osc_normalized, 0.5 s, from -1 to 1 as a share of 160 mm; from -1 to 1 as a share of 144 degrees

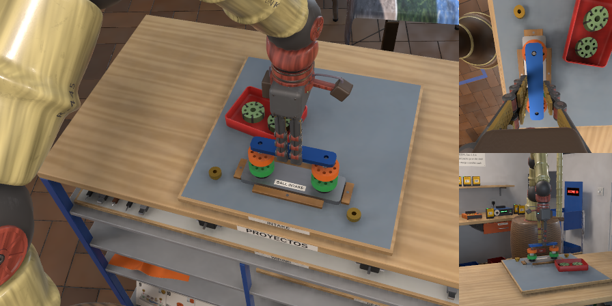R 570 -74 131, 0 0 -100, 99 11 0, 29. Camera 9 -295 868, 53 34 -78, 44 -90 -9

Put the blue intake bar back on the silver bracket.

[-0.001, 0.004, -0.078, 0.000, 0.000, 0.000, 0.30]
